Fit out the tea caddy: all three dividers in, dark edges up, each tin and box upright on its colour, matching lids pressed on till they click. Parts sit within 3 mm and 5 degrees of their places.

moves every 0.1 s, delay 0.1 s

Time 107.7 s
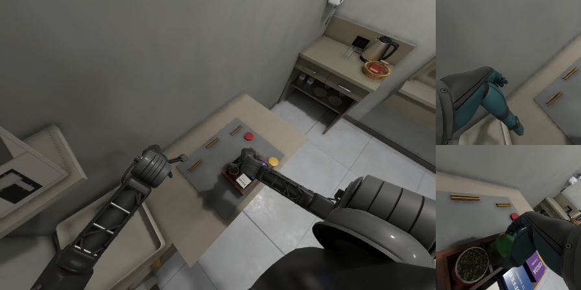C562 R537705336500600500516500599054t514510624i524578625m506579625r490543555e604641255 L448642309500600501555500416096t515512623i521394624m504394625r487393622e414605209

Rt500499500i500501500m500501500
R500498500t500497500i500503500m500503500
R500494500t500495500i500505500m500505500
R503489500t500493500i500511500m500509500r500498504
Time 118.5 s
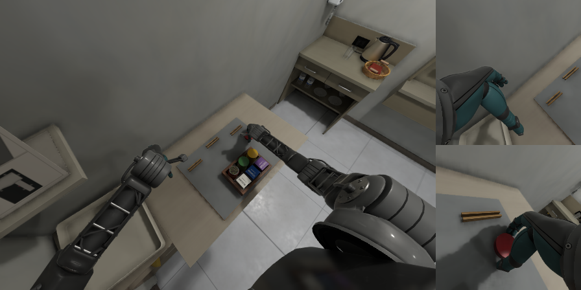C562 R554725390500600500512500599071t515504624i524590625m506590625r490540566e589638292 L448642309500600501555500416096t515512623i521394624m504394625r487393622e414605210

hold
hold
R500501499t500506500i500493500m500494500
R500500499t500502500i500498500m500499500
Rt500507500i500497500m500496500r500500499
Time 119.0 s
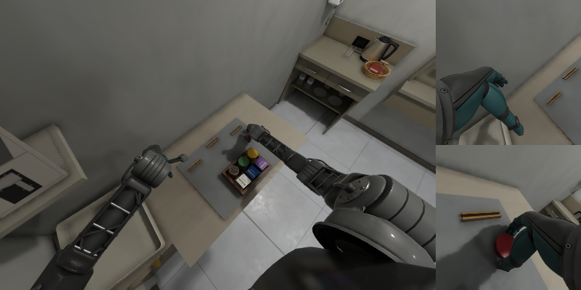C561 R554725390500600501512499599066t515506624i524586625m506588625r490540566e588638292 L448642309500600501555500416096t515512623i521394624m504394625r487393622e414605209

Rt501511500i500496500m500494500r500500497
hold
Rt500509500i500495500m500494500r500500497
Rt500509499i500495500m500495499r500500497
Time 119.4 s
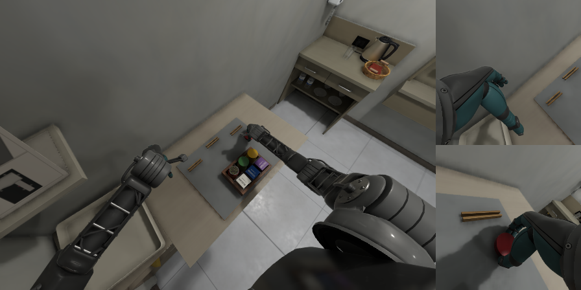C562 R554725390500600500512500599056t515512624i524583625m506583625r490540563e589638292 L448642309500600501555500416096t515512623i521394624m504394625r487393622e414605209

R500499500i500495500m500495499
R500492499t500509499i499495500m500495499r500500497
R500482498m500495500e514496498
R498471493r500501497
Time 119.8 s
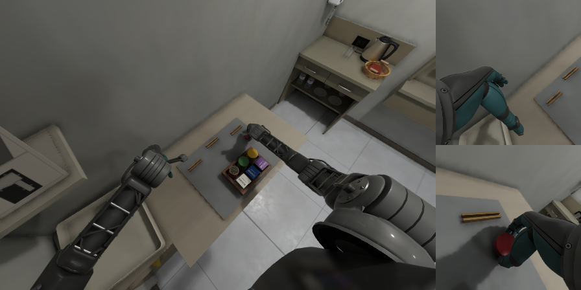C562 R554723390499600500512500599055t515513624i524582625m506582625r490540559e590638291 L448642309500600500555500416096t515512623i521394624m504394625r487393622e414605209

R494464486500499500500
R489464474500498500500
R486468466500498500500r500501499
R483474460499498500500
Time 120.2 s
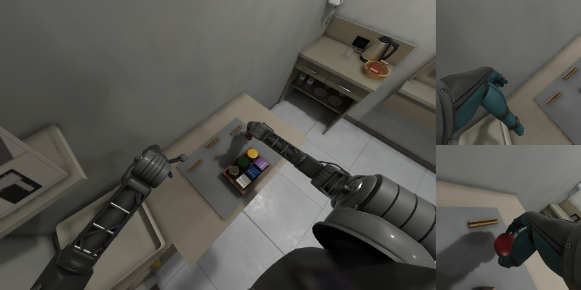C561 R551709383500600501511499599055t515513624i523582625m506582625r490541557e599636286 L448642309500600501555500416096t515512623i521394624m504394625r487393622e414605209

R481480457499497500500
R480486455500497501500e511501478
R479490454500497501500e509501479
R479492454499497500500
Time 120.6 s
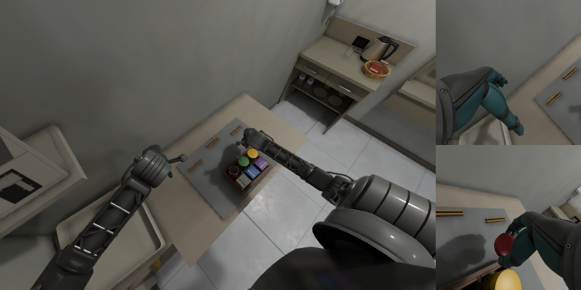C562 R542699363499600501506499600055t515513624i523582625m506582625r490542556e606636276 L448642309500600500555500416096t515512623i521394624m504394625r487393622e414605209

R479494454499497500500
R479495453499497500500
R479497453500497500500
R479499454500497500500e498503480
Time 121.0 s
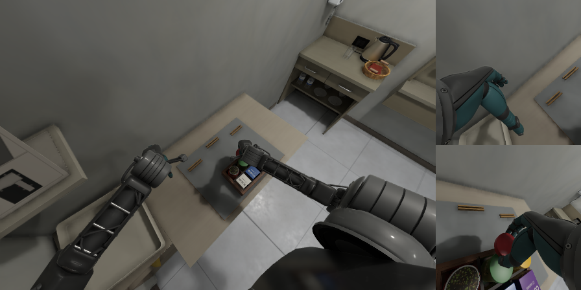C562 R532697342499600500502500600055t515513624i523582625m506582625r490542556e607638266 L448642309500600500555500416096t515512623i521394624m504394625r487393622e414605209

R480502456499497500500e498503482
R485508467e496503485
R490513478500499500500
R494510489500499500500
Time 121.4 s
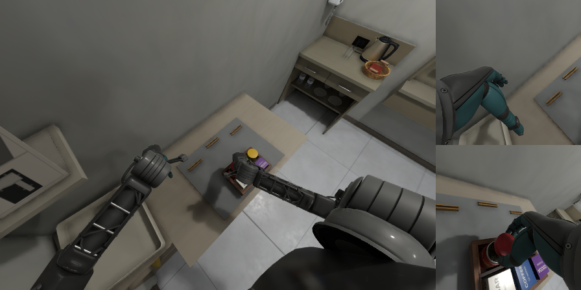C562 R525699325500600500498500600055t515513624i523582625m506582625r490542556e606640258 L448642309500600500555500416096t515512623i521394624m504394625r487393622e414605210

R498505495
R500502499
hold
hold
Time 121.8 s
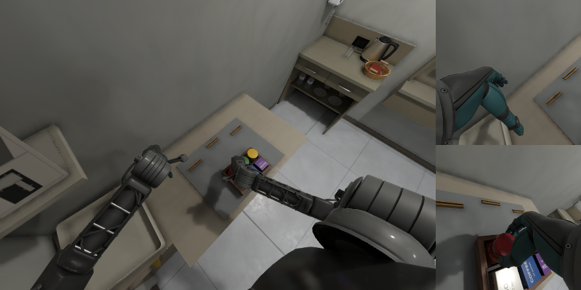C561 R524702323500600500498500600055t515513624i523582625m506582625r490542556e605640256 L448642309500600501555500416096t515512623i521394624m504394625r487393622e414605209

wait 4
R500499500
hold
hold
hold
R498502500
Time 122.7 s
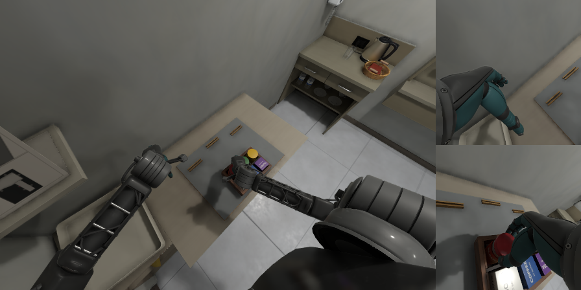C562 R524701323500600500498500600055t515513624i523582625m506582625r490542556e605640256 L448642309500600501555500416096t515512623i521394624m504394625r487393622e414605209

R497503500
R498505500501500501500
R500507500
R501507500500500500500
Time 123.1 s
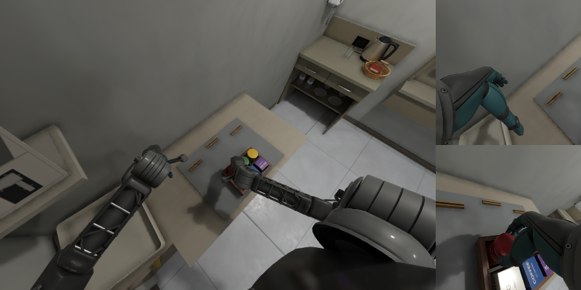C561 R523703323499600501498499600055t515513624i523582625m506582625r490542556e604640256 L448642309500600501555500416096t515512623i521394624m504394625r487393622e414605209

R500505500
hold
hold
hold
hold
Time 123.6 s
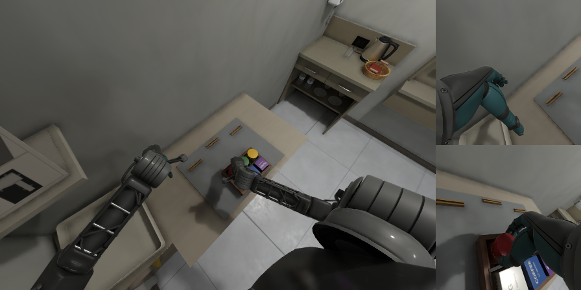C562 R523705323499600500498500600055t515512624i523582625m506582625r490542556e604641255 L448642309500600501555500416096t515512623i521394624m504394625r487393622e414605209

hold
Rt501505500i500498500m500497500
R500499500t499500500i500499500m500499500
Rt500498500i500502500m500502500
R500498500t500496500i500504500m500504500
R500494500t500492500i500508500m500508500r500499502
R500490500t500493500i500506500m500506500r500499505
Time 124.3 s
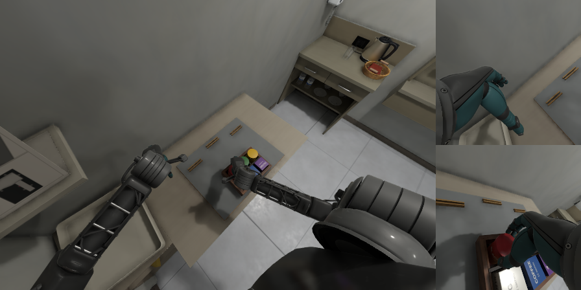C562 R523704323499600500498500600061t515509624i523585626m506585626r490542556e604641255 L448642309500600501555500416096t515512623i521394624m504394625r487393622e414605209

R501492500502500500500t500496500r500499505
R501496500504500501500r500499506
R501496499506500502500r500499505
R501494499509500503500
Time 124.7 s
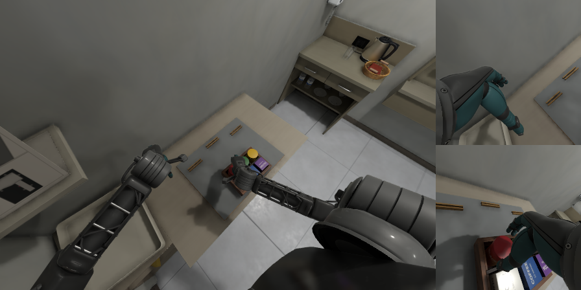C562 R523701324498600505498495600072t515503624i523590626m506590626r490540563e605640255 L448642309500600501555500416096t515512623i521394624m504394625r487393622e414605209

R501492498511500503500
R501492498511500503500
R501492499511500504500
R501493499510500504500
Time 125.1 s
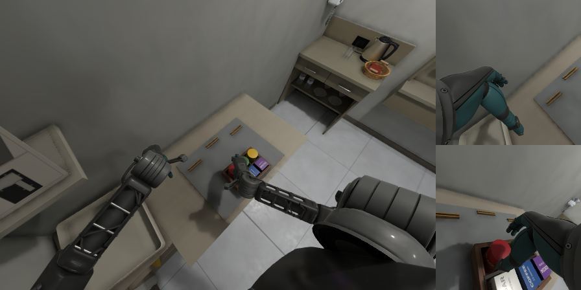C562 R524698323494598520498480598072t515503624i523590626m506590626r490540566e608638250 L448642309500600500555500416096t515512623i521394624m504394625r487393622e414605209

R501496499506500502500
hold
hold
hold
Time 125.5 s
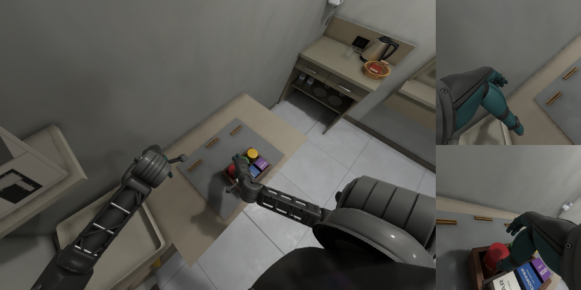C562 R524696323491596527499472596072t515503624i523590626m506590626r490540566e609637247 L448642309500600501555500416096t515512623i521394624m504394625r487393622e414605209

hold
Rt505503501i500503499
Rt531520499i501515497m500510500r500499507
Rt553545487i502533488m499531497r498508533
Rt549567468i503542479m499546489r495549553
Rt516574455i502531480m498544482r491593531
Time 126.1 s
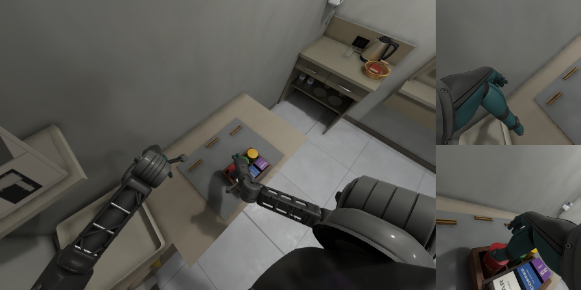C562 R524696323491596527499473596068t548523623i525608621m506604626r491539579e609637247 L448642309500600501555500416096t515512623i521394624m504394625r487393622e414605209

Rt487557462i501516488m499530481r492589498
Rt481531479i500508492m499514487r499550481
Rt492509493i499500500m500504496
Rt498494505i493479517m499479514r502494504
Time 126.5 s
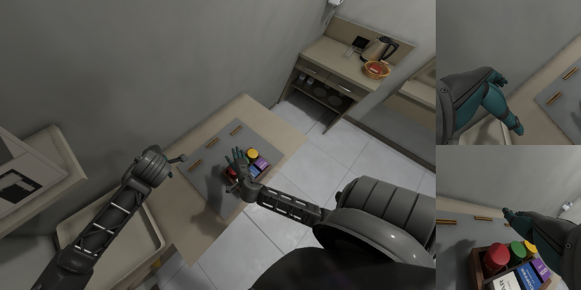C562 R524696323491596527499473596031t561600576i527641600m505651605r481637606e609637247 L448642309500600501555500416096t515512623i521394624m504394625r487393622e414605209

Rt494479512i490448526m499431520r503457517
Rt484466512i493424518m501402487r506414498
Rt472458502i498434505m502423457r506417460
Rt472463496m504465457r504452451
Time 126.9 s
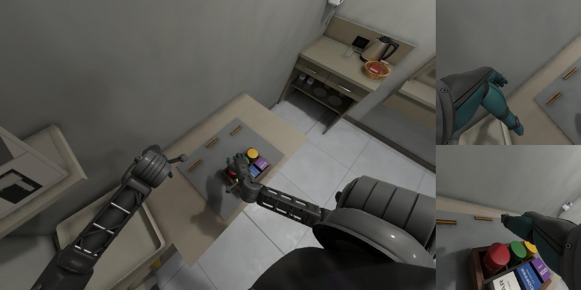C562 R524696323491596527499473596000t551582587i516586628m503578621r486588620e609637247 L448642309500600501555500416096t515512623i521394624m504394625r487393622e414605209

Rt481479494i501488497
Ri499500500m500498493
Rt493495496i499506502m500500495r500500494
R500504501t494494497e500500503
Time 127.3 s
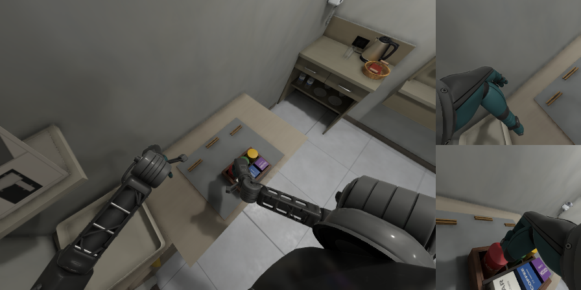C562 R524696323491596527499473596000t530551586i518542622m506543578r490540571e609637247 L448642309500600501555500416096t515512623i521394624m504394625r487393622e414605209

R501513501501500500500t495496497i499503500e498501503
R501516501t497498497e497502502
R500514500i500501500
R500511500i500501501
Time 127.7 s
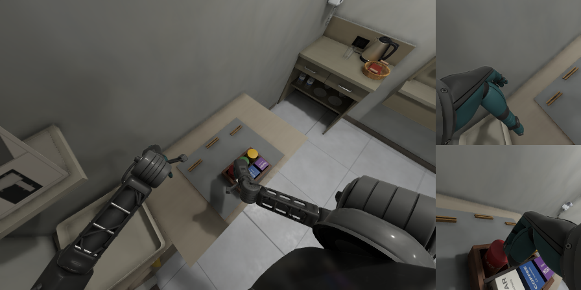C561 R524701324492596528499472596000t523544582i517549624m506543574r490540566e609638248 L448642309500600501555500416096t515512623i521394624m504394625r487393622e414605209

R500510500t499500499i500501501
R501512499i500499500
R501514498i500501501
R501515497i500501501
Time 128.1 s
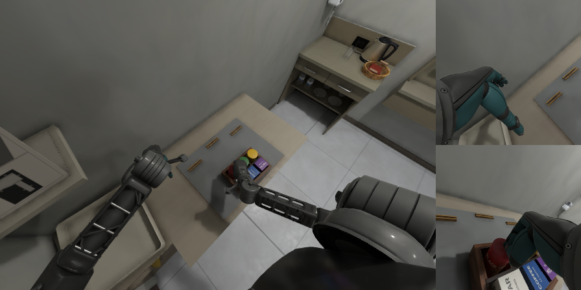C562 R520704326491595529498471596000t522544580i517547624m506543574r490540566e604639249 L444643310500600501555501417096t515512623i521394624m504394625r487393622e411606210

hold
Ri499503501
R500515496i499504501
hold
R500512496
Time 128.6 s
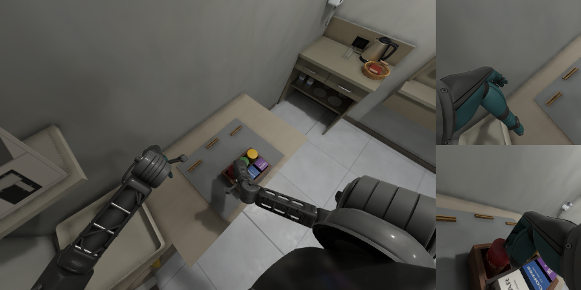C562 R520704326490595530498470595000t521544580i518545623m506543574r490540566e604639249 L444644310500600501555501417096t515512623i521394624m504394625r487393622e411606210

R500506495i499505502
R501500496i499506502
R501495498
R507492506i500501500
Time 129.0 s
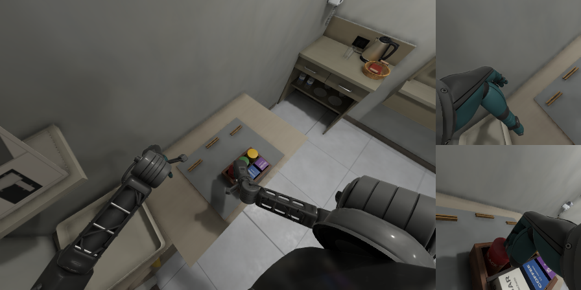C561 R524702324491596528499472596000t521544580i517550625m506543574r490540566e608638247 L448642308500600500555500416096t515512623i521394624m504394625r487393622e414605209

R518492516i500501500e514491510
R526495522e519488514
R529498525i500502501e519487513
R524501520i500502501e514490509
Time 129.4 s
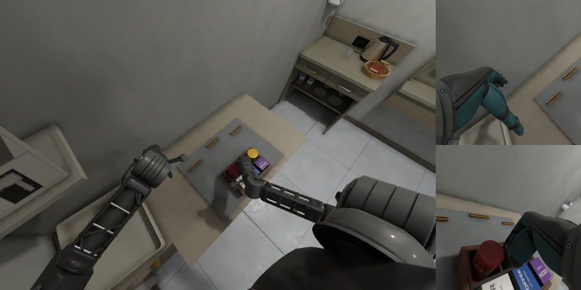C562 R531699330491596528499472596000t521544580i518546624m506543574r490540566e613635251 L448642309500600501555501416096t515512623i521394624m504394625r487393622e414605209

R515504512e507494506
R507507505
R502508502
R500509501
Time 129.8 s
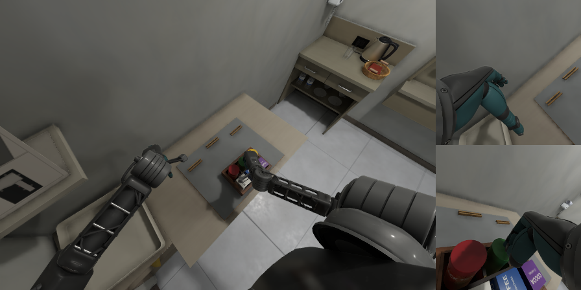C561 R538701336491596528499472596000t521544580i518548625m506543574r490540566e617632253 L448642309500600501555501416096t515512623i521394624m504394625r487393622e414605209

R499510500
R500512498
R500514497i499501500
R500515497
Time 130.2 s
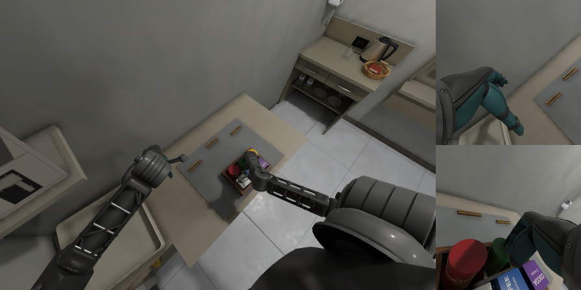C562 R534704338491595529498471596000t521544580i518547624m506543574r490540566e612634255 L444644310500600501555501417096t515512623i521394624m504394625r487393622e411606210

R501516496
Ri499500500
R502516494i500501500
hold
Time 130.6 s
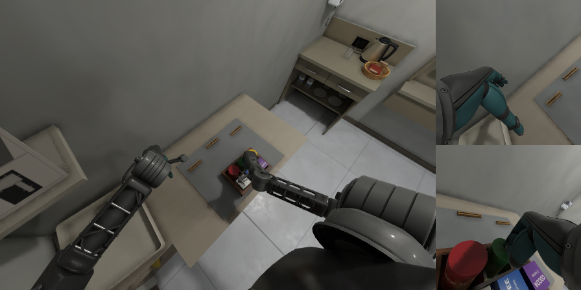C562 R534704338490595530498470595000t521544580i518546624m506543574r490540566e612634254 L444644310500600501555501417096t515512623i521394624m504394625r487393622e411606210

hold
R502511494i499503502
R502505494
R502500495
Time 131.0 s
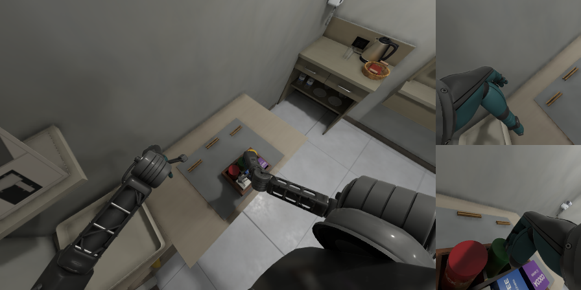C562 R534704338490595529498470595000t521544580i517547624m506543574r490540566e612634254 L444644310500600501555501417096t515512623i521394624m504394625r487393622e411606210

R503495498i500498499
R510492507i500496499e509493507
R520493518i500498500e514488513
R526496524e515486514
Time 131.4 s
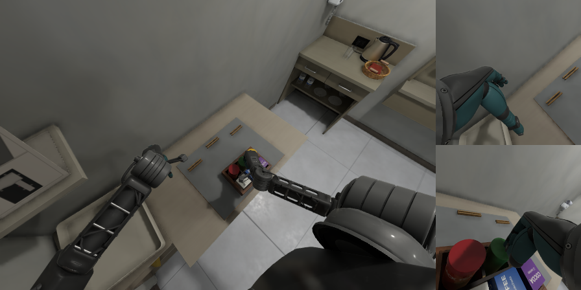C562 R540701337491596528499472596000t521544580i517548624m506543574r490540566e618631254 L448642308500600500555500416096t515512623i521394624m504394625r487393622e414605210

R527499525i500501500
R521502519
R513504511i500502501
R506507504i500502501
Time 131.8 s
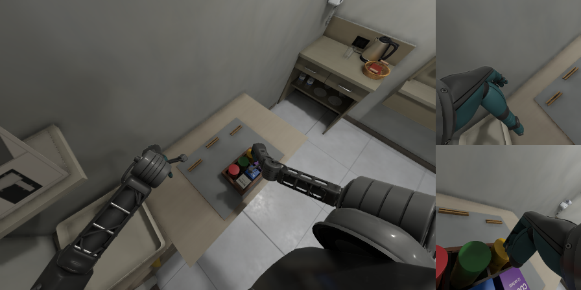C562 R551700347491596528499472596000t521544580i518546624m506543574r490540566e623626259 L448642309500600501555501416096t515512623i521394624m504394625r487393622e414605209

R502509501
R500509500
R499511500
R500514498i499502501
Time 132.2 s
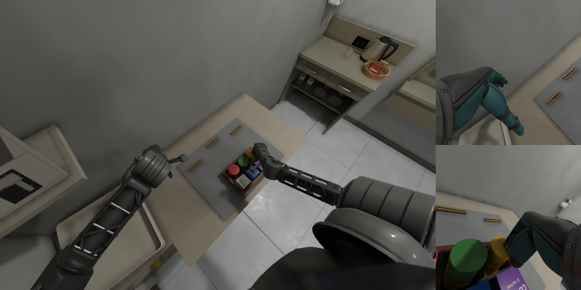C561 R552702348491595529499471596000t521544580i518546624m506543574r490540566e623627259 L448642309500600501555501416096t515512623i521394624m504394625r487393622e414605209

R500516497
R501516496
Ri499503501
hold
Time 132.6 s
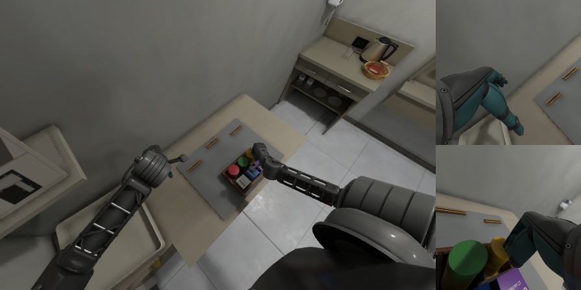C562 R548704350490595530498470595000t521544580i518545623m506543574r490540566e618629260 L444644310500600501555501417096t515512623i521394624m504394625r487393622e411606210

Ri499504501
hold
R501512495
R502505495t500501500i499503501
R502500495i499504501e504496504
R501495497i499504501
R500486499i499506502
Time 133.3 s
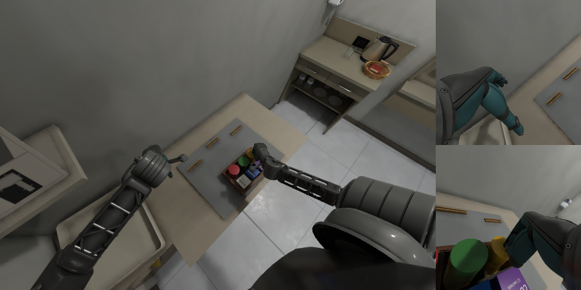C561 R552702348491595528499471596000t521544580i517546624m506543574r490540566e623627259 L448642309500600501555500416096t515512623i521394624m504394625r487393622e414605209

R501478500i499503501
R506471497i500501500
R513464493e521475499
R521466488499501500500i500499500
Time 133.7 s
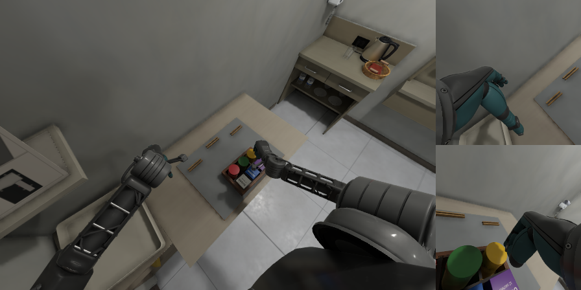C561 R553693347491595528499471596000t521544580i517549625m506543574r490540566e627622259 L448642309500600501555501416096t515512623i521394624m504394625r487393622e414605209

R528473485i500498500
R527482484i500499500
R522488486
R514494492e504490482
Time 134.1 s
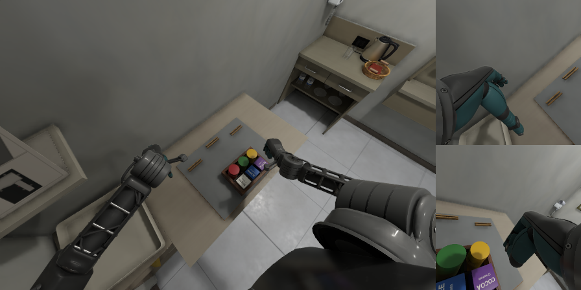C561 R562681342491596527499472596000t521544580i517548624m506543574r490540566e637609253 L448642309500600501555500416096t515512623i521394624m504394625r487393622e414605209

R506498497e500498490
Re499501498
hold
hold
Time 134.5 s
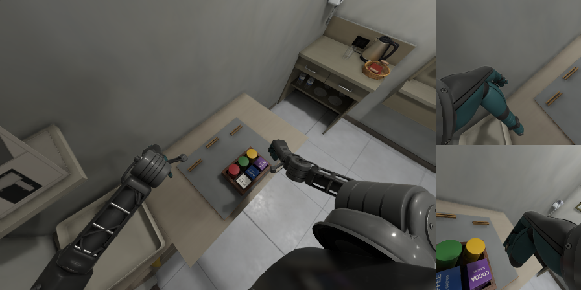C562 R567679339491596528499472596000t521544580i517548624m506543574r490540566e638606248 L448642309500600501555500416096t515512623i521394624m504394625r487393622e414605209

hold
hold
R500501500
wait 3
Rt500500504i499505502m500500502
Rt499496522i499522504m499502515
Rt496476540i502540504m498514536
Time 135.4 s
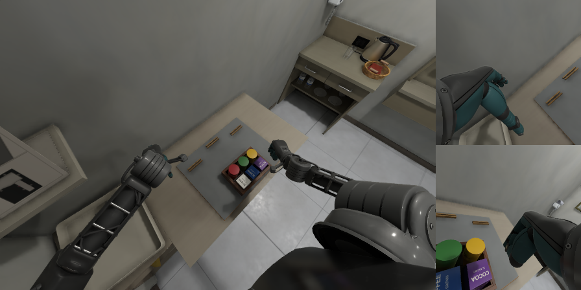C562 R567679339491596528499472596000t521544581i517548625m506543575r490540566e638606248 L448642309500600501555500416096t515512623i521394624m504394625r487393622e414605209

Rt495452537i505546500m499545546
Rt496450519i505537496m501558532
Rt498470503i505521495m502539513
Rt499487497m502522500
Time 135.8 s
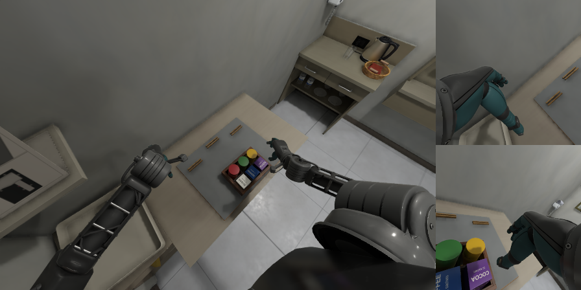C562 R567679339491596528500472596074t516501626i521596627m505584625r490540566e638606248 L448642309500600501555500416096t515512623i521394624m504394625r487393622e414605209

hold
hold
Rm500502500
hold
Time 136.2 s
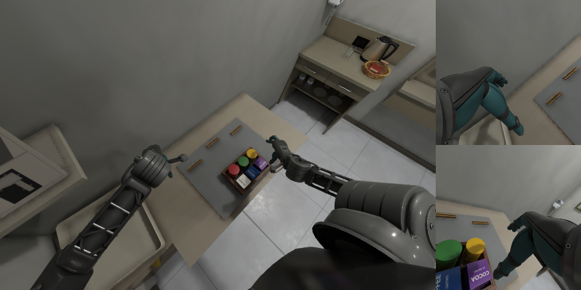C562 R567679339491596528499472596096t515488623i523601626m507607625r490540566e638606248 L448642309500600501555500416096t515512623i521394624m504394625r487393622e414605209

hold
hold
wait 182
R490505502
R480510505
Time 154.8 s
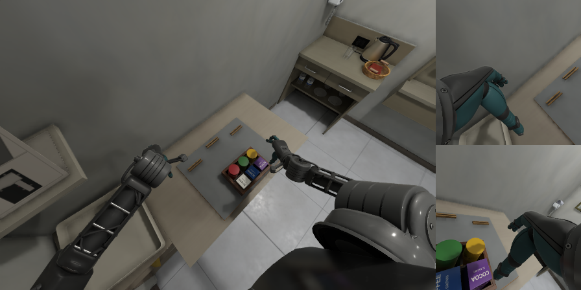C562 R567679339491596528500472596096t515488623i523604625m507607625r490540566e638606248 L448642309500600501555500416096t515512623i521394624m504394625r487393622e414605209

R470514508
R465516509
R462518509500501500500e474533520
R464520509
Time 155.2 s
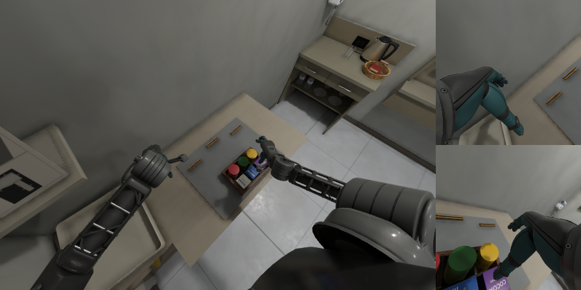C561 R553686342491596528500472596096t515488623i523604625m507607625r490540566e631618254 L448642309500600501555500416096t515512623i521394624m504394625r487393622e414605210

R473519507
R483516504
R492511502
R496505501
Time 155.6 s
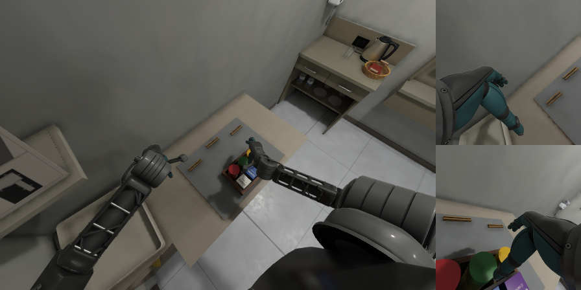C562 R543694345492596528501472596096t515488623i523604625m507607625r490540566e621629259 L448642309500600500555500416096t515512623i521394624m504394625r487393622e414605209

R499502501
R500501500
hold
hold
hold
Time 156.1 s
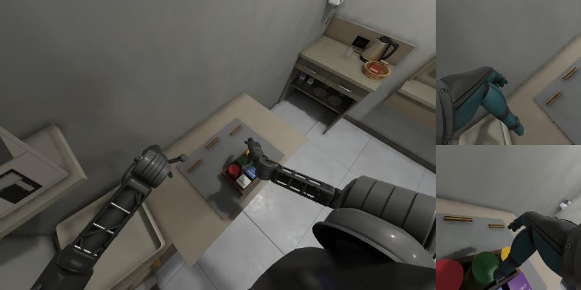C562 R542695345492596528501472596096t515488623i523604625m507607625r490540566e619630259 L448642309500600501555500416096t515512623i521394624m504394625r487393622e414605209

hold
Rt509505502i501506498m500501500
Rt539529501i501518492m499510498r500499510
Rt558559486i502527484m499523495r498512538
Rt546582465i502529479m498533487r495558552
Rt505585454i502523479m498533480r493598522
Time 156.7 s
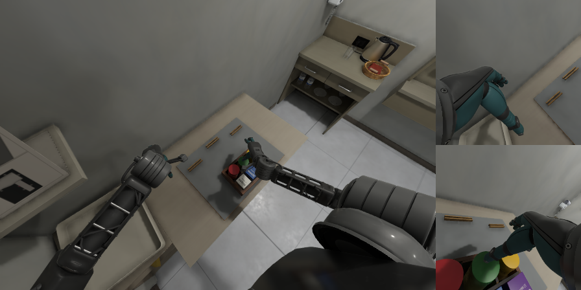C562 R542695345492596528501472596095t543504625i524615620m506614625r490539574e619630259 L448642309500600501555500416096t515512623i521394624m504394625r487393622e414605209

Rt483557466i501514486r495583494
Rt484524485i501507492m500510490
Rt490506498i498498502m500501499
Rt495492507i493474519m499476516r501488508
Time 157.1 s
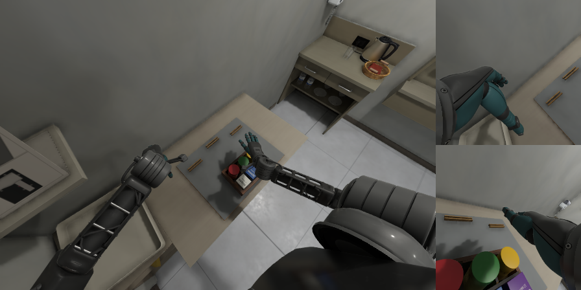C562 R542695345492596528501472596031t563599577i526640602m504651604r483637605e620630259 L448642309500600501555500416096t515512623i521394624m504394625r487393622e414605209

Rt490478512i490442526m499422517r503444516
Rt481464510i493427517m501400480r506410488
Rt469457498i498442504m503427451r506424455
Rt473466493i501469497r503463453
